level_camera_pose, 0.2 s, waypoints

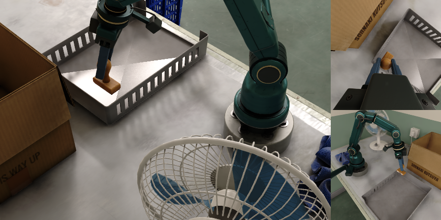R -151 724 831, -25 97 6, 23 0 97, 29. Camera 1602, -2 72 70, 100 2 0
R462681458475597506523500597029

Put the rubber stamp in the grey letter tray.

R462690458475597506524500597000
